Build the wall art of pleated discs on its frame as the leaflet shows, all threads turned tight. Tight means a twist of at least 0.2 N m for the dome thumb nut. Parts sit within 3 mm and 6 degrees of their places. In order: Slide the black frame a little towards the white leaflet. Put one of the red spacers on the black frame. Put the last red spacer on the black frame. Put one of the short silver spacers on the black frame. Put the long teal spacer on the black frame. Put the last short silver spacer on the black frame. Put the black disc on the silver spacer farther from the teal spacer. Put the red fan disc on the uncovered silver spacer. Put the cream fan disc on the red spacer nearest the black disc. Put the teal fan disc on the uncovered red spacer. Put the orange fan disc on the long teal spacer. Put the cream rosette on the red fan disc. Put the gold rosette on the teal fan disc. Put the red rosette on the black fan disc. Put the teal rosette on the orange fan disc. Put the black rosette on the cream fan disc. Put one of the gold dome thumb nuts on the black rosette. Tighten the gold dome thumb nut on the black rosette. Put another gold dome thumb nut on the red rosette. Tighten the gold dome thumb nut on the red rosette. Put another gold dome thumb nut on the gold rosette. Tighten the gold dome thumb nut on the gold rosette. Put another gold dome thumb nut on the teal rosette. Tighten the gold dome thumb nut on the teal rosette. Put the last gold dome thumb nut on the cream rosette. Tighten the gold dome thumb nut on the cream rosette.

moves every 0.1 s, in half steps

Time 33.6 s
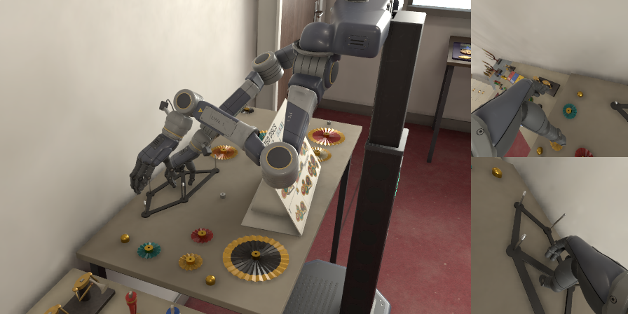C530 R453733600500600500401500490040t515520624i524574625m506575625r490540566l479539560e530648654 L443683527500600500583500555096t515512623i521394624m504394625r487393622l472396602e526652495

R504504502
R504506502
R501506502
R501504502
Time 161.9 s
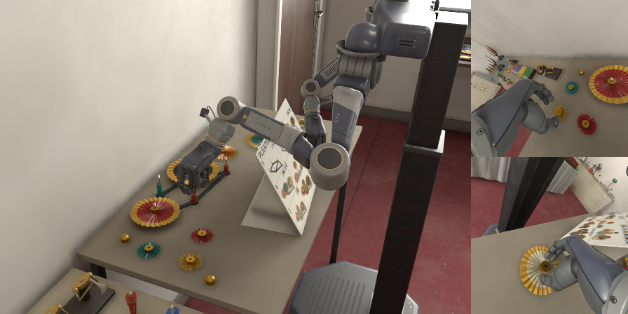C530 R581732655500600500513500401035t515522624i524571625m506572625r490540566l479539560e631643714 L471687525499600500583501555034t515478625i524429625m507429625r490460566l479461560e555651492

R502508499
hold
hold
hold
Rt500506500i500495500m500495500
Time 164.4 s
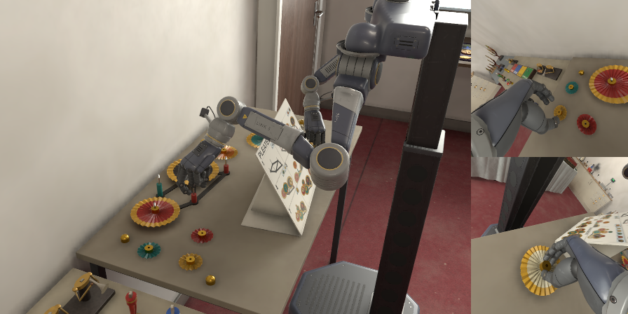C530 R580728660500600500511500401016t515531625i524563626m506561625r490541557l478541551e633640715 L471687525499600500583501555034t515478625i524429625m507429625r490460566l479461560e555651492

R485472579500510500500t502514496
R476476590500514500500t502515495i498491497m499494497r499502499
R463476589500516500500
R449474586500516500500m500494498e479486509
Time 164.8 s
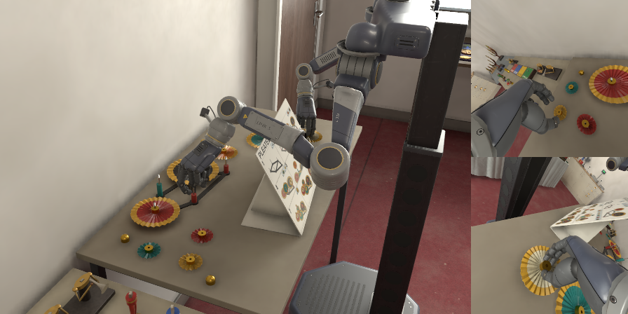C530 R573722679500600499500499400016t515531624i524563626m506561625r490543556l478542551e637636716 L471687525499600500583501555034t515478625i524429625m507429625r490460566l479461560e555651492

R436474573500516500500m500495498e462488511
R422474556502518499500e448494508
R412474537502518499500e438498505
R404472518501518502500e432498502
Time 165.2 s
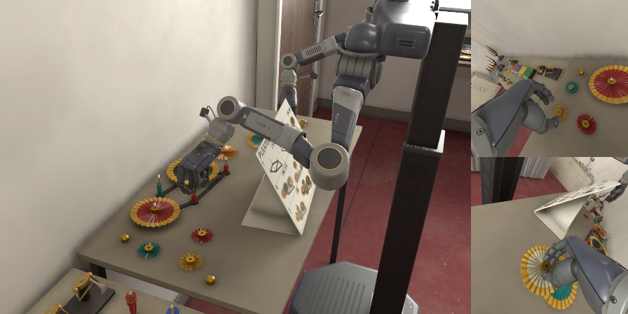C530 R555717690501600500487500401016t515531624i524563626m506561625r490543556l478542551e626635717 L471687525499600500583501555034t515478625i524429625m507429625r490460566l479461560e555651492

R402474500501518502500e427496498
R404474485501516502500e422498494
R406476473501514502500e420494491
R408478465501512502500
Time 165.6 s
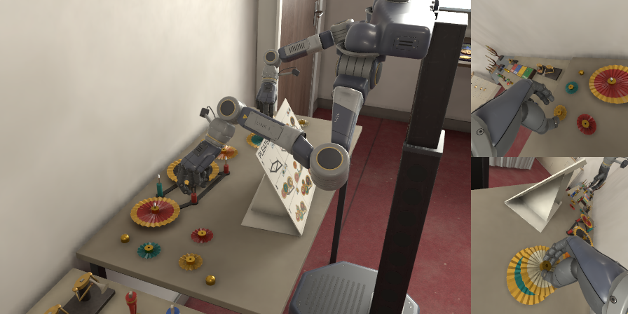C530 R535712688500600500476500403016t515531624i524563626m506561625r490543556l478542551e609634716 L471687525499600500583501555034t515478625i524429625m507429625r490460566l479461560e555651492

R409478457500512500500
R414478449500512500500
R415478444501510502500e428494471
R418478441501510502500e426488467
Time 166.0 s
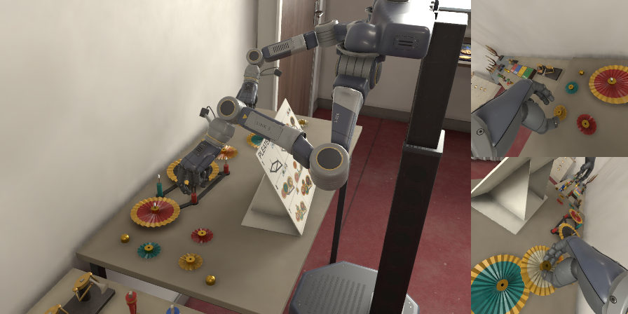C530 R513707675501600500467500405016t515531624i524563626m506561625r490543556l478542551e593633711 L471687525499600500583501555034t515478625i524429625m507429625r490460566l479461560e555651492

R422480436499510503500i498490497e425486463
R424480433499510503500
R429480429501508502500
R433478427500508500500
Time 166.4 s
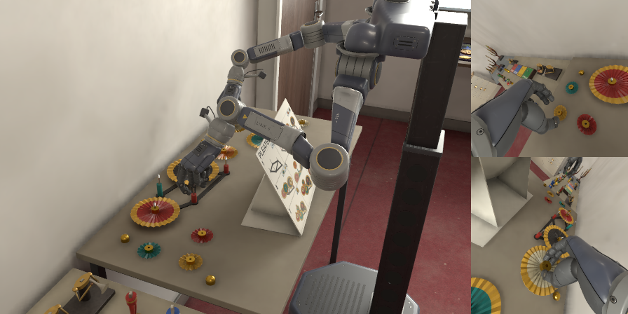C530 R496703660501600500461500408016t515531624i524563626m506561625r490543556l478542551e577631702 L471687525499600500583501555034t515478625i524429625m507429625r490460566l479461560e555651492

R437478422500510500500e439490444
R442480419499510503500e444486444
R453480414499508503500e448486443
R463480407501508502500
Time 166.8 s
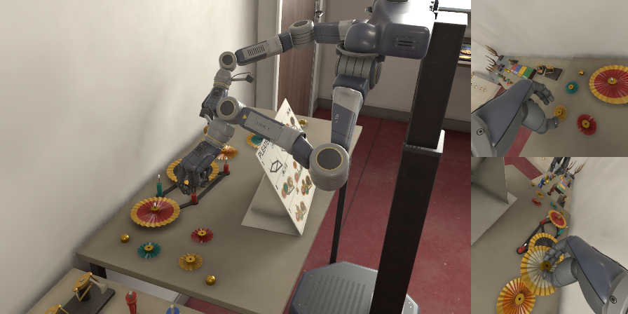C530 R483699641500600500455500411016t515531624i524563626m506561625r490543556l478542551e565628689 L471687525499600500583501555034t515478625i524429625m507429625r490460566l479461560e555651492

R484488407501510502500
R515500411498510501500
R540520430498508501500e497498499
R550544460
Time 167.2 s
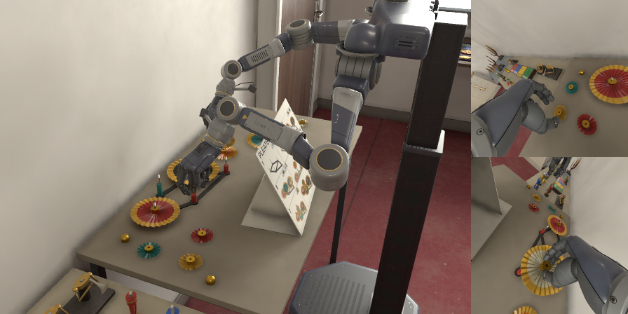C530 R487702623500600500449500414016t515531624i524563626m506561625r490543556l478542551e561626685 L471687525499600500583500555034t515478625i524429625m507429625r490460566l479461560e555651492

R542552484500502500500t503514496i498489496m500496499
R526548495
R510532501
R504514499
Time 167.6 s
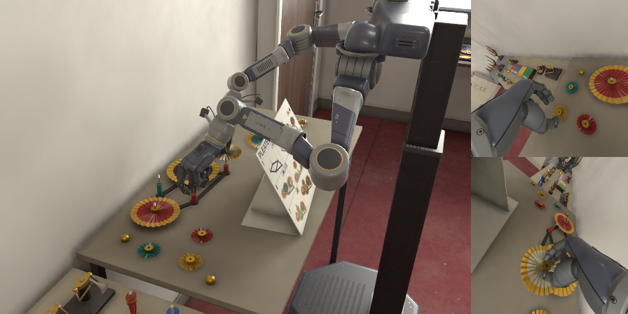C530 R491711622501600500449500414016t516531624i524563625m506561625r490543556l478542551e563631685 L471687525499600500583501555034t515478625i524429625m507429625r490460566l479461560e555651492

hold
hold
hold
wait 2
R502496503
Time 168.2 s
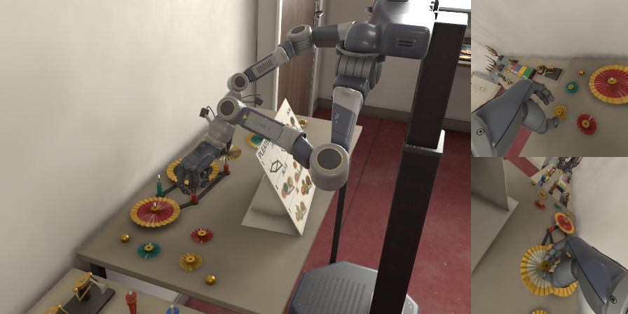C530 R491711622501600500449500414016t516531624i524563625m506561625r490543556l478542551e563632685 L471687525499600500583501555034t515478625i524429625m507429625r490460566l479461560e555651492

hold
R504496502
hold
Rt501514496
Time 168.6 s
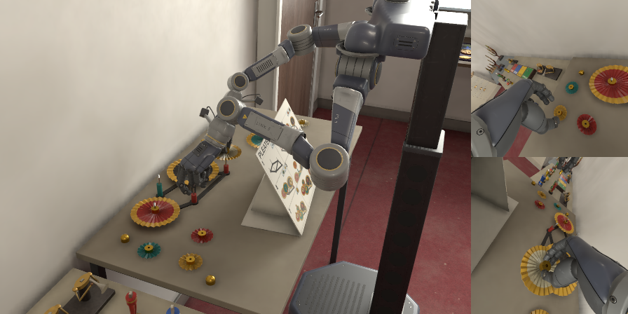C530 R491711622500600500449500414016t516531624i524563625m506561625r490543556l478542551e563632685 L471687525499600500583501555034t515478625i524429625m507429625r490460566l479461560e555651492

R503500501
R503504501499500503500
R504506499
R504508499
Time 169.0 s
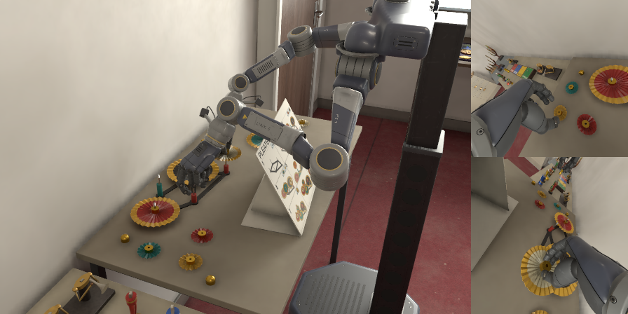C530 R491712622499600500449499414016t515531624i524562625m506561625r490543556l478542551e563632685 L471687525499600500583501555034t515478625i524429625m507429625r490460566l479461560e555651492

R503510501
R503508501
R504508499
R503508501
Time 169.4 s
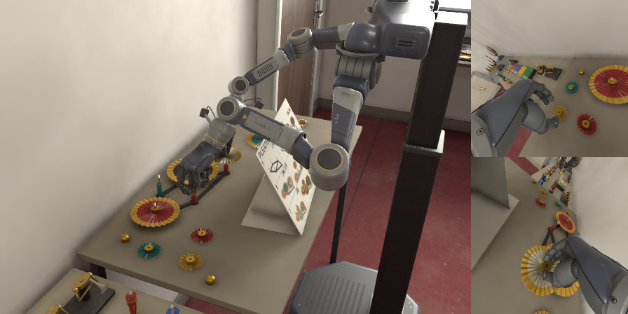C530 R491714622499600500449500414016t515531624i524562625m506561625r490543556l478542551e564634685 L471687525499600500583501555034t515478625i524429625m507429625r490460566l479461560e555651492

R503506501e496500493
R503504501
R503506501
R503510501
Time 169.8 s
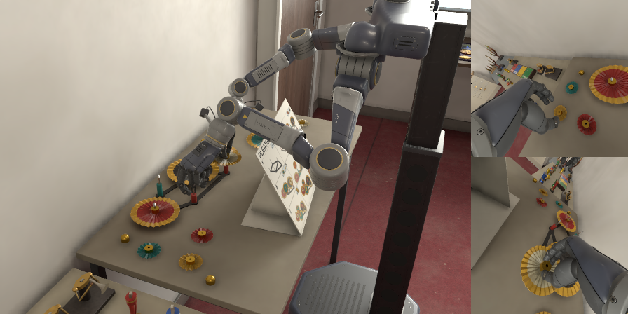C530 R491716622499600500449500414016t515531624i524562625m506561625r490543556l478542551e563635684 L471687525499600500583501555034t515478625i524429625m507429625r490460566l479461560e555651492

R503508501
R503508501
R503510501
R503510501
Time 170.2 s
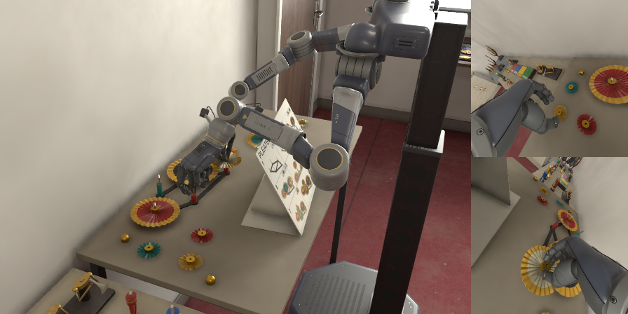C530 R491719622499600500449499414016t515531624i524562625m506561625r490543556l478542551e563637683 L471687525499600500583501555034t515478625i524429625m507429625r490460566l479461560e555651492

R503508501
R503508501
R503508501
R503508501
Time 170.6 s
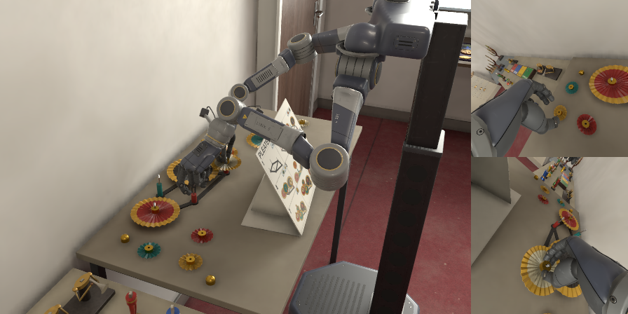C530 R491721622499600500449500414016t515531624i524562625m506561625r490543556l478542551e564638682 L471687525499600500583501555034t515478625i524429625m507429625r490460566l479461560e555651492

R503508501
R503508501
R504508502
R504506502
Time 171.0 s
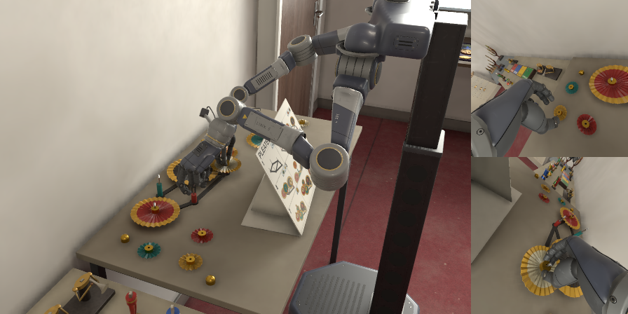C530 R491723622499600500449499414016t515531624i524562625m506561625r490543556l478542551e564640681 L471687525499600500583501555034t515478625i524429625m507429625r490460566l479461560e555651492

R503504501
hold
R503500501
hold
hold
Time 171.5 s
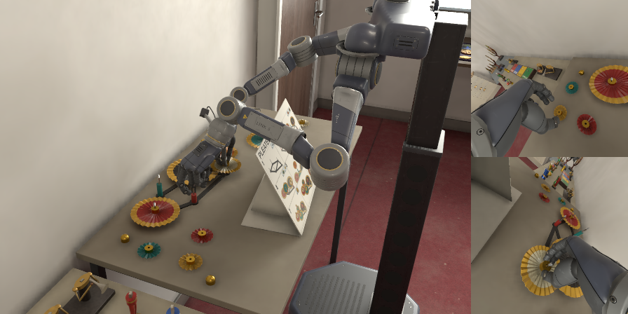C530 R491724622499600500449499414016t515531624i524562625m506561625r490543556l478542551e564641681 L471687525499600500583501555034t515478625i524429625m507429625r490460566l479461560e555651492

Rt502507498i499495498m500498499
Rt501500500i500500501m500499500
Rt500499500i500502500m500502500
Rt500498500i500503500m500503500
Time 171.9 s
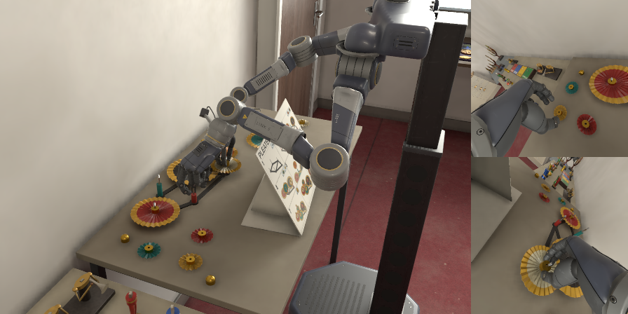C530 R491724622499600500449499414019t515529625i524564626m506562625r490543556l478542551e564641681 L471687525499600500583501555034t515478625i524429625m507429625r490460566l479461560e555651492

Rt500497500i500504499m500504500
Rt500493500i500507500m500509500r500499502l500499501
Rt500492500r501497503l501497503
Rt500493500r500499505l501498505
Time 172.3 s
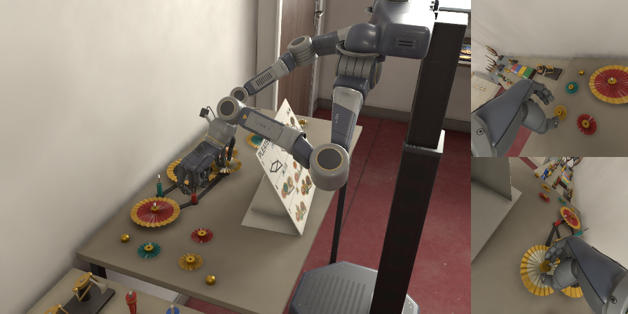C530 R491724622499600500449499414034t515522625i524571625m506571625r490541558l478539553e564641681 L471687525499600500583501555034t515478625i524429625m507429625r490460566l479461560e555651492

Rt500495500i500501500r500499503
Rr500500502l500500502
R503498501r500500502l500500502
Rt500500499r500500502
R503488501r500500502
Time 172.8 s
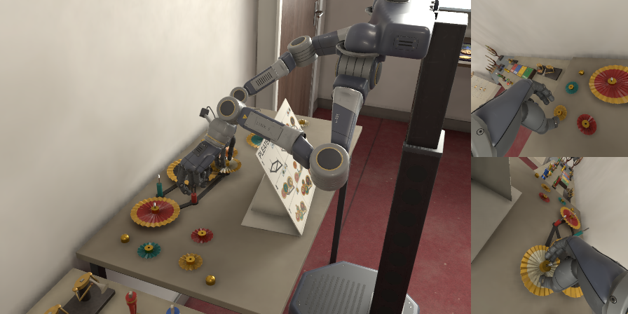C530 R491724622499600500449499414037t515519624i524571625m506571625r490541562l478539557e564641681 L471687525499600500583501555034t515478625i524429625m507429625r490460566l479461560e555651492

R503470501502500499500t501501500r500500502l501500502
R504448502t500502501r500500502e491460515
R506426506500502500500r500500502e494446528
R517418522t500502500l500500501e511444546
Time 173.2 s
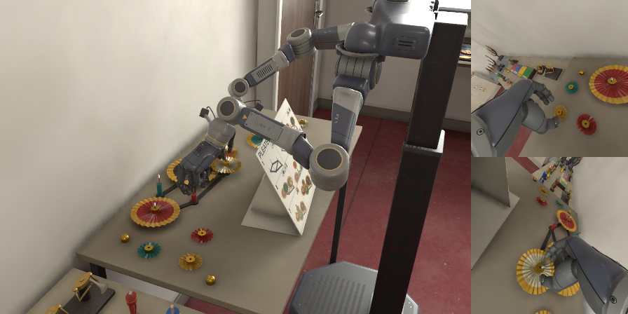C530 R491714623500600501448500414036t515521625i524571625m506571625r490541565l479539559e563633685 L471687525499600500583500555034t515478625i524429625m507429625r490460566l479461560e555651492

R534420547500504500500r500499501e529446562
R546434570500508500500e546446573
R557454582499508498500e560462573
R561472589499508498500e568476567
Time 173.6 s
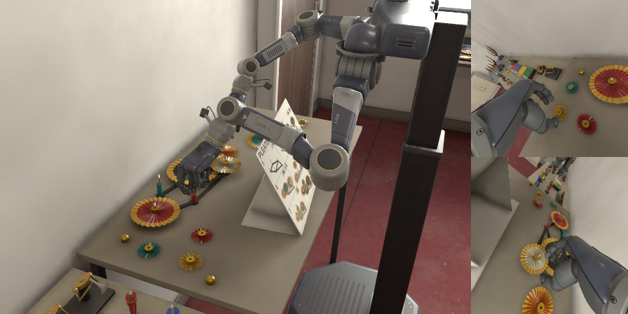C530 R500700636500600501444500417034t515522624i524571625m506571625r490540566l479539559e573621700 L471687525499600500583500555034t515478625i524429625m507429625r490460566l479461560e555651492

R559482590500508500500e574482561
R561492592500508500500e580490555
R563502592499510498500e581500547
R563508592499510498500e587508541
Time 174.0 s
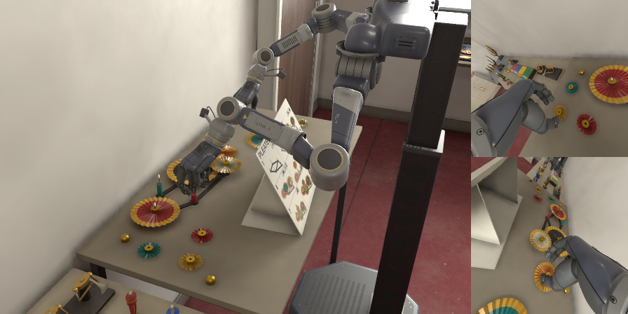C530 R514698657500600500438500421034t515522624i524571625m506571625r490540566l479539559e591618713 L471687525500600500583500555034t515478625i524429625m507429625r490460566l479461560e555651492

R562516591500508500500e586514532
R558528588502508499500e579524522
R556540585502508499500e574532514
R551550577500508500500e562534507
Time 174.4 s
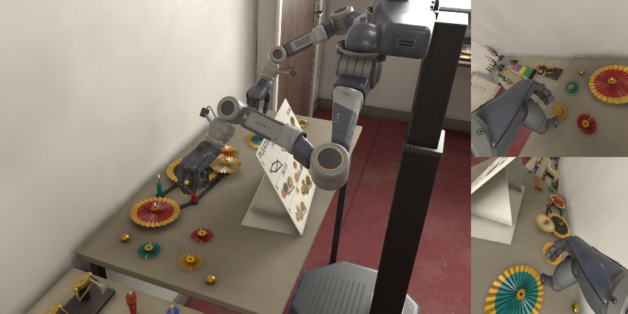C530 R526704676500600500433500425034t515522624i524571625m506571625r490540566l479539559e610623719 L471687525499600500583501555034t515478625i524429625m507429625r490460566l479461560e555651492

R541558562500506500500
R529556541
R516550521
R506534508502502499500
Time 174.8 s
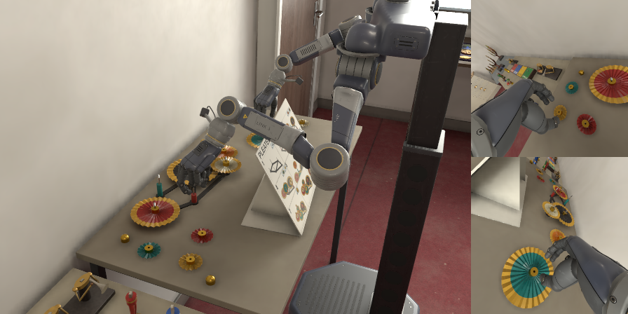C530 R533715686500600500431500427034t515522624i524571625m506571625r490540566l479539559e618632718 L471687525499600500583501555034t515478625i524429625m507429625r490460566l479461560e555651492

R503514501
R502502499500500500500
hold
hold
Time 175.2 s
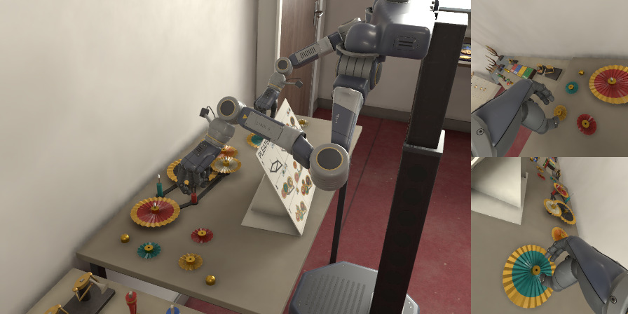C530 R533718686500600500431500428034t515522624i524571625m506571625r490540566l479539559e618633718 L471687525499600500583501555034t515478625i524429625m507429625r490460566l479461560e555651492

R500510500
R500526500e491514494
R500542500e491526489
R500552500e490536485
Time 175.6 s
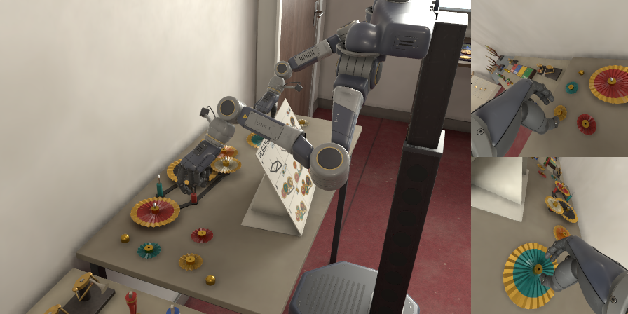C530 R533723686500600500431500428034t515522624i524571625m506571625r490540566l479539559e616637716 L471687525499600500583501555034t515478625i524429625m507429625r490460566l479461560e555651492

R502546499e491532487
R502532499
R503520501
R501514502
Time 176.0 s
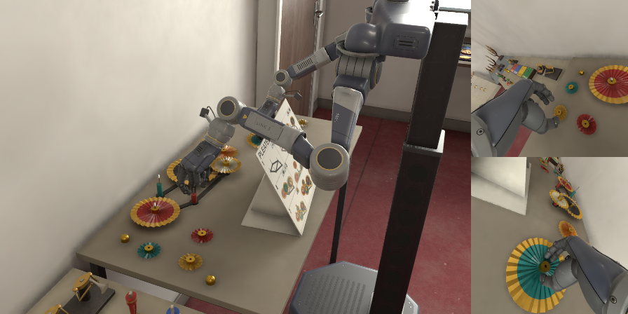C530 R533731686500600500431500428034t515522624i524571625m506571625r490540566l479539559e615642714 L471687525499600500583501555034t515478625i524429625m507429625r490460566l479461560e555651492

hold
R502500499
hold
hold
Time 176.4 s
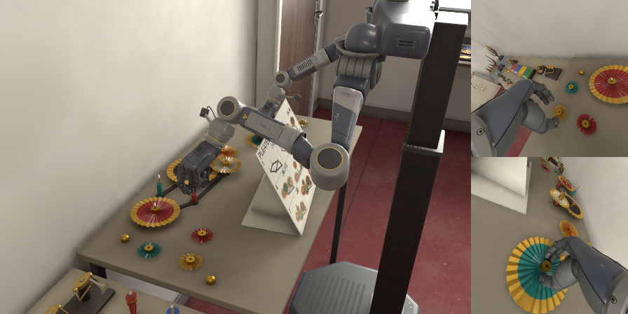C530 R533733686500600500431500428034t515522624i524571625m506571625r490540566l479539559e615643714 L471687525499600500583501555034t515478625i524429625m507429625r490460566l479461560e555651492

hold
hold
R502500499
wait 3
Rt500504500i500495500m500495500
hold
Rt500504500i500495500m500495500
Rt500504500i500495500m500495500
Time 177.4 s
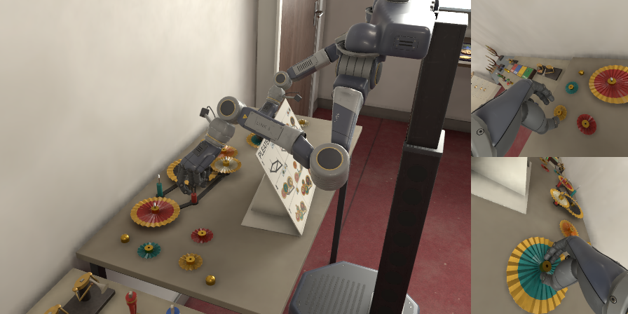C530 R533733686500600500431500428026t515526624i524567625m506567625r490540566l479539559e615643714 L471687525499600500583501555034t515478625i524429625m507429625r490460566l479461560e555651492

Rt500504500i500495500m500495500
Rt500504500i500495500m500495500
Rt500504500i500499500m500495500
Rt500503499i500498499m500499499
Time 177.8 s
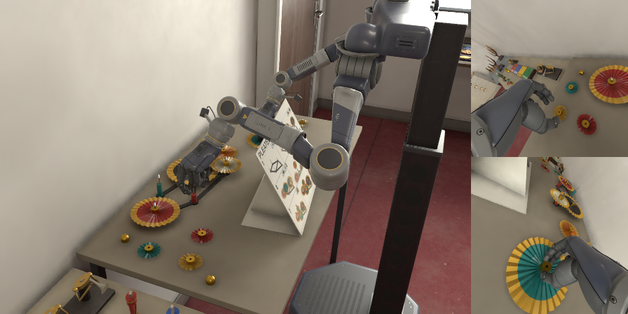C530 R532733686500600500431500428019t515528625i524563626m506562626r490540566l479539559e615643714 L471687525499600500583501555034t515478625i524429625m507429625r490460566l479461560e555651492

Rt500508498i499496499m500497498r500501498l500500499
Rt501510497i499495498m500496497r500500497l501500497
Rm500496498r500500497
Rt501510497i499494498m500495498r500500497l501501497
Ri499494499r500500497l501501497
Rr500500497
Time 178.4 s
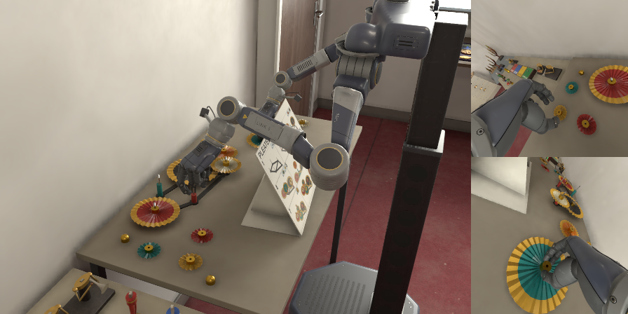C530 R533733686500600500431500428017t515530624i524562625m506561625r490540561l479540555e615643714 L471687525499600500583501555034t515478625i524429625m507429625r490460566l479461560e555651492

Rr500500497l500500498
R502488499t501511497i499494498r500501497l500500498
R502470499m500495498l500500498
R498448501r500501498l500501498e503464515
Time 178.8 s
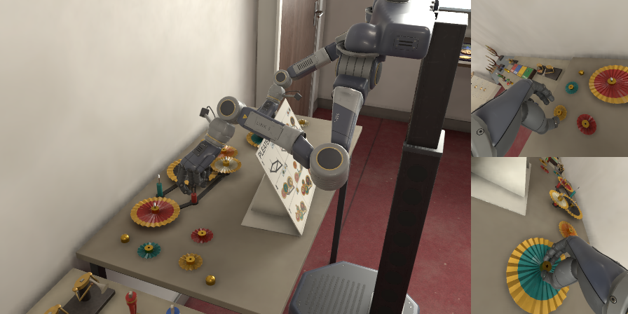C530 R532730686500600500431500428017t515530624i524562625m506561625r490541558l479540553e615641714 L471687525499600500583501555034t515478625i524429625m507429625r490460566l479461560e555651492

R496426501t501512497e500450519
R489410498500498500500t501513497i499493498m500494498r499501499e493444519
R478402495498496501500l500501499e484442515
R466400492498492501500r499501499e471444510
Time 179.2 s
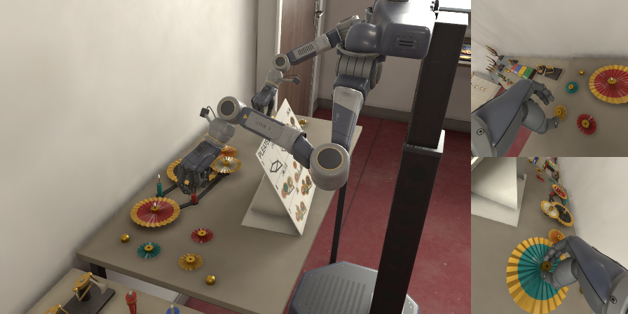C530 R529712686500600500432500427017t515530624i524562625m506561625r490542556l478541551e615629718 L471687525499600500583501555034t515478625i524429625m507429625r490460566l479461560e555651492

R453402488500490500500t501513496i498492498r500502499
R446412476500486500500
R442422459500482500500e432468487
R446434440500478500500e426470482
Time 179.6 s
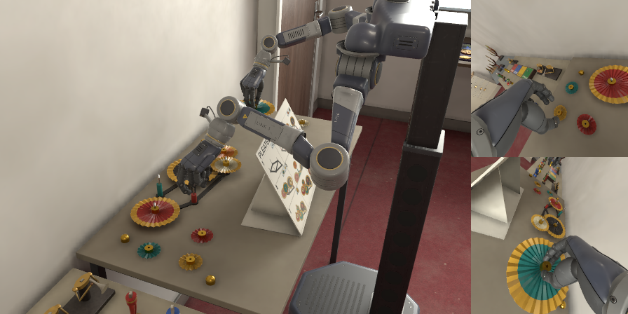C530 R519694682500600500439500421017t515530624i524562626m506561625r490543556l478542551e604620718 L471687525499600500583501555034t515478625i524429625m507429625r490460566l479461560e555651492

R457450420500474500500e424478476
R472466406500472500500e432488473
R483480398500472500500e437498470
R493494395498470501500e436504465
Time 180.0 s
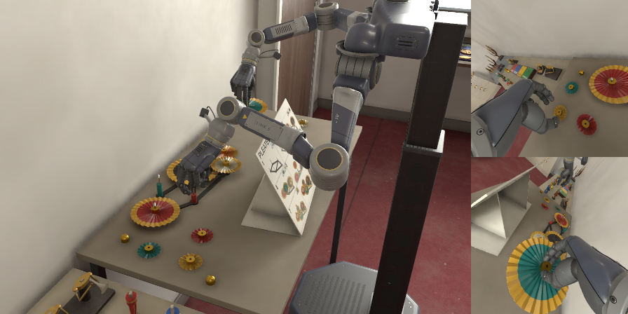C530 R510684661500600500458500409017t515530624i524562626m506561625r490543556l478542551e588617712 L471687525499600500583501555034t515478625i524429625m507429625r490460566l479461560e555651492

R499504393498468501500e439510461
R498512403500468500500e437514455
R493518416501470502500e439518451
R490518437499474503500e453520457
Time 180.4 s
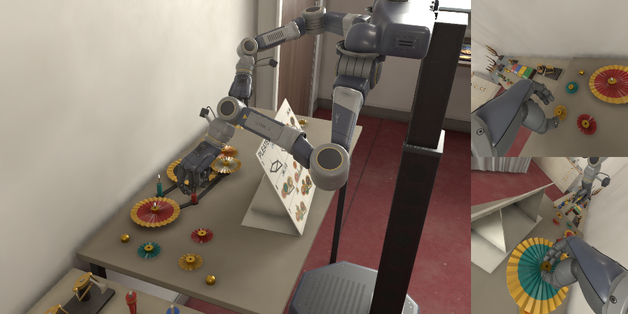C530 R508687639500600500481500402017t515530624i524562626m506561625r490543556l478542551e575619703 L471687525499600500583501555034t515478625i524429625m507429625r490460566l479461560e555651492

R488514460498480501500
R491510479500488500500
R498504494500494500500
hold
